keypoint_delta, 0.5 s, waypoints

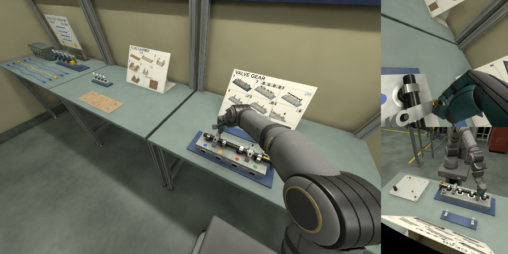R 143 489 459, -1 100 -2, -9 2 100, 1, tips 13 29 104, 13 50 106, 5 37 53. Base. Camera 596, 0 71 71, 100 0 0

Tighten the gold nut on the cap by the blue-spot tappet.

R500500498483500518517500490t501513496i503485495m500500500 B500500500
